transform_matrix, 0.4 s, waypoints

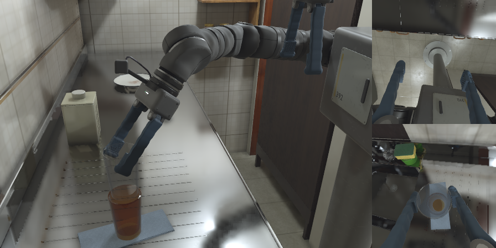R 703 223 193, 56 27 -78, 40 -91 -2, 63. L 318 121 358, 0 0 -100, 0 -100 0, 124. Camera 613 778 529, -7 -90 -43, -100 8 0
right matrix: 0.721 0.403 0.564 0.703 0.301 -0.915 0.269 0.223 0.624 -0.024 -0.781 0.193; gripper: 0.063
left matrix: 1.000 0.001 -0.001 0.318 0.001 -1.000 -0.002 0.121 -0.001 0.002 -1.000 0.358; gripper: 0.124

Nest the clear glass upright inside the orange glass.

right matrix: 0.721 0.403 0.563 0.703 0.301 -0.915 0.269 0.223 0.624 -0.024 -0.781 0.183; gripper: 0.054
left matrix: 1.000 0.001 0.000 0.318 0.001 -1.000 -0.001 0.121 0.000 0.001 -1.000 0.358
